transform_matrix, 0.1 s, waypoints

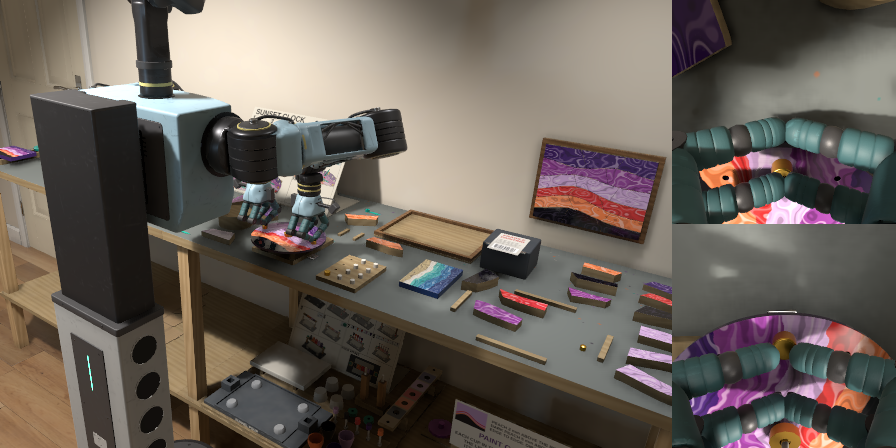R 417 -92 38, -3 -1 -100, -100 -1 3, 5, tips 19 -10 107, 19 11 107, -19 5 108, -19 -5 108. L 417 73 37, 1 -1 -100, 100 2 1, 0, tips 19 7 108, 19 -6 109, -19 -6 104, -19 7 104. Base. Camera -676 -919 649, 77 52 -38, 57 -82 4
right matrix: 0.015 -0.999 -0.034 0.417 -1.000 -0.014 -0.013 -0.092 0.012 0.034 -0.999 0.038; gripper: 0.005; thumb: 0.019 -0.010 0.107; index: 0.019 0.011 0.107; middle: -0.019 0.005 0.108; ring: -0.019 -0.005 0.108
left matrix: -0.015 1.000 0.009 0.417 1.000 0.016 -0.009 0.073 -0.010 0.009 -1.000 0.037; gripper: 0.000; thumb: 0.019 0.007 0.108; index: 0.019 -0.006 0.109; middle: -0.019 -0.006 0.104; ring: -0.019 0.007 0.104
base: 0.000 0.000 0.000

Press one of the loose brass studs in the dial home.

right matrix: 0.014 -0.999 -0.042 0.418 -1.000 -0.013 -0.005 -0.093 0.005 0.042 -0.999 0.039; gripper: 0.000; thumb: 0.019 -0.002 0.103; index: 0.019 -0.001 0.100; middle: -0.019 -0.004 0.100; ring: -0.019 0.004 0.100
left matrix: -0.006 1.000 0.002 0.418 1.000 0.006 0.003 0.074 0.003 0.002 -1.000 0.042; index: 0.019 -0.004 0.108; middle: -0.019 -0.007 0.108; ring: -0.019 0.007 0.108
